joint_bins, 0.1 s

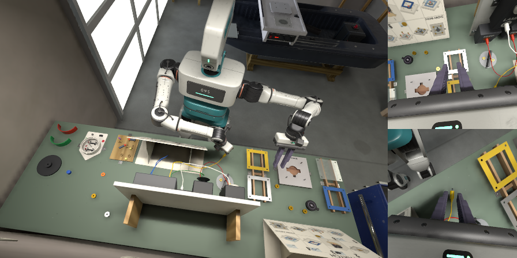R joints 85 -9 -96 87 -83 67 -58, 279 200 66, -22 28 -93, 49 86 14, 25. L joints 109 98 -78 125 -89 97 37, 372 448 268, 41 7 -91, 19 -98 1, 25. Torso joints 404. Base. Camera 837 113 1112, -52 -11 -85, -30 95 6

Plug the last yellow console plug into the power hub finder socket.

125 126 126 124 127 127 124 50 128 128 128 128 128 128 128 50 128 128 128 128
